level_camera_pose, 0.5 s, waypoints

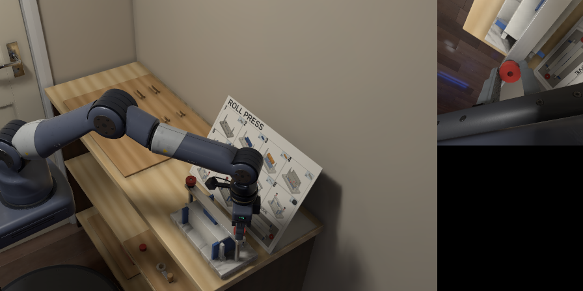R 97 969 835, 0 100 0, 5 0 100, 31. Base. Camera 1122, 3 63 77, 100 -4 0
R524742459500600500505500600031 B500500500

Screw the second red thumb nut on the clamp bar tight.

R524742459500600500482500598046
